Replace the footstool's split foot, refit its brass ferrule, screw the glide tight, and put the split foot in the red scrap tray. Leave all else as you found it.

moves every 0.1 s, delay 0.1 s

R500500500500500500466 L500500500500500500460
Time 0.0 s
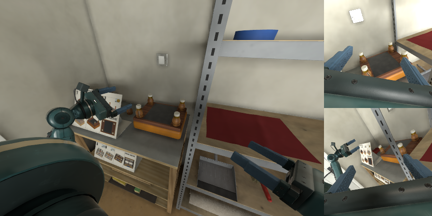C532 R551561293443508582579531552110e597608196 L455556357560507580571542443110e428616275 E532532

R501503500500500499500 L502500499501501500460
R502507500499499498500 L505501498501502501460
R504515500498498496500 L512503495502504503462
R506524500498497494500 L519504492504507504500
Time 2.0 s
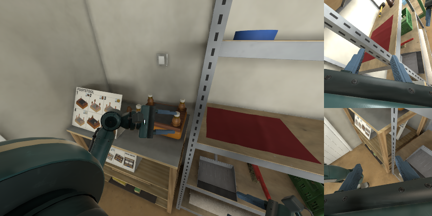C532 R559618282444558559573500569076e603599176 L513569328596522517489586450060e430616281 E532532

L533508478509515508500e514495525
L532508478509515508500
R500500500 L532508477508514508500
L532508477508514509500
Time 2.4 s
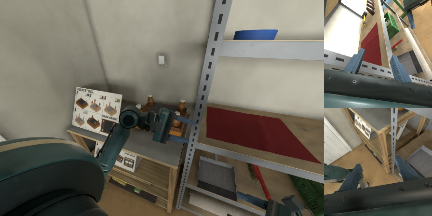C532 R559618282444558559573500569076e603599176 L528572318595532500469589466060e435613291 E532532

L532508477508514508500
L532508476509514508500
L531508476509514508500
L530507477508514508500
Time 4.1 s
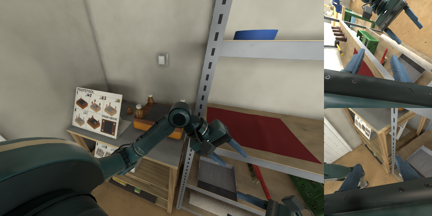C532 R559618282444558559573500569076e603599176 L555579298577558474442581507060e462603310 E532532

B501511501
B501513501
B501516501
B501518500
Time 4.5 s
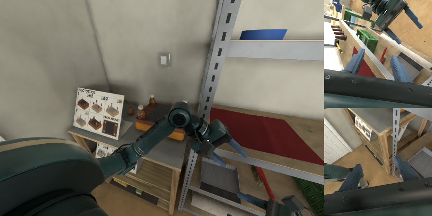C532 R559618282444558559573500569076e604599175 L555579298577558474442581507060e463603310 E532532

B501521500
B501523501
B501526501
B502528501
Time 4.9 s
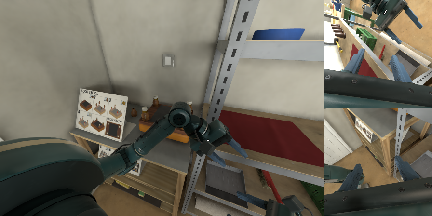C532 R559618282444558559573500569076e604599175 L555579298577558474442581507060e463603310 E532532

B502530501
B502531501
B502532501
R500500500 B502534501
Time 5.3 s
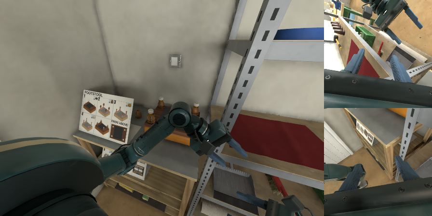C532 R559618282444558559573500569076e604599175 L555579298577558474442581507060e464603309 E532532

B502536501
B502538501
B502538502
B502539502
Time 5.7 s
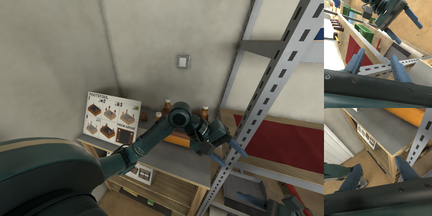C532 R559618282444558559573500569076e605599175 L555579298577558474442581507060e464603309 E532532

B502540501
B502541501
B502541501
B503540502
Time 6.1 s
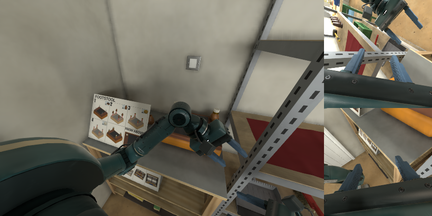C532 R559618282444558559573500569076e605599175 L555579298578558474442581507060e464603309 E532532

B503540502
L501500500 B502541501
B502541501
B502540501
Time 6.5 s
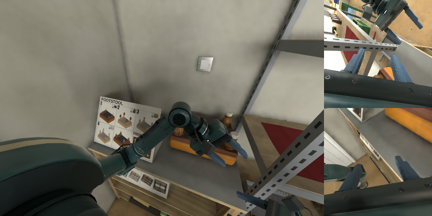C532 R559618282444558559573500569076e605599175 L556579298577558474442581507060e464603309 E532532

B502539502
B502538501
B502537501
B502536501
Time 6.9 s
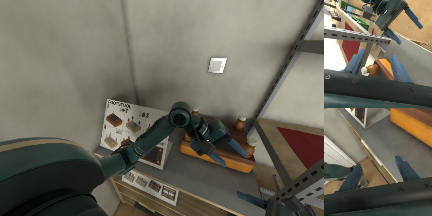C532 R559618282444558559573500569076e605599175 L556579298578557474442581507060e464603309 E532532

B502534502
B502533501
B502531501
B502529501
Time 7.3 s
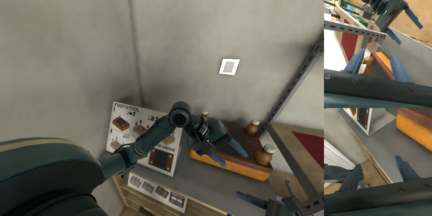C532 R559618282444558559573500569076e604599175 L556579298577558474442581507060e464603309 E532532

B502527501
B501525501
B501523501
B501521501
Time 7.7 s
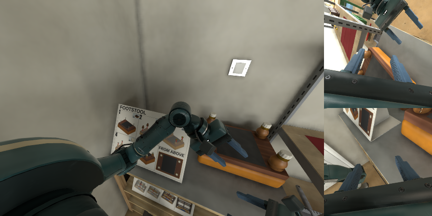C532 R559618282444558559573500569076e604599175 L556579298578557474442581507060e463603309 E532532

B501519500
B501516500
B501513500
B501510501
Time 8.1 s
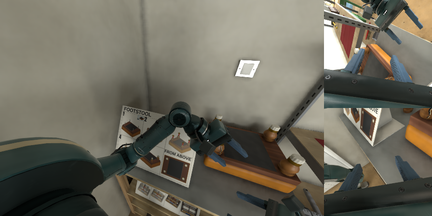C532 R559618282444558559573500569076e604599175 L556579298578557474442581507060e463603310 E532532

B501508501
B500505500
hold
hold
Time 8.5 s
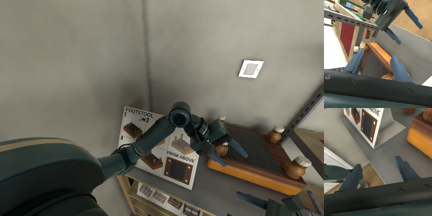C532 R559618282444558559573500569076e603599176 L556579298578557474442581507060e462603310 E532532

hold
hold
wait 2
E496501
E476505
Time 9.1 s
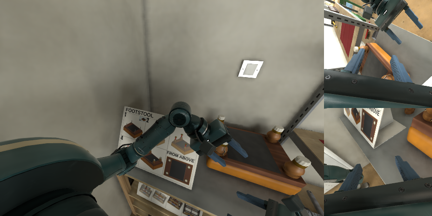C532 R559618282444558559573500569076e603599176 L556579298577558474442581507060e462603310 E532532

E446512
E415518
E398522
E401521
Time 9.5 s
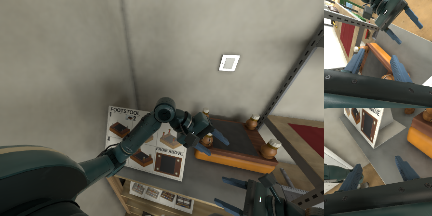C535 R549617291434558549559500580076e610598195 L542578307581558488442581497060e448602302 E521534

E426516
hold
hold
hold
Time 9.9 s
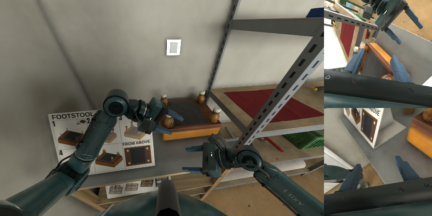C539 R523616304422558523528500596076e614596235 L511576316580558517447581477060e425600280 E501539

hold
hold
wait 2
L500501502500501502500
L500501505500502504500
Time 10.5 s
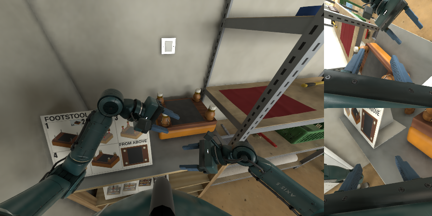C539 R521615305421558521526500597076e614596238 L509576317580558518447581476060e424600278 E500539

L499502509501504507500
L499504513501505510500
L498505518501507513500
L498505521501508515500
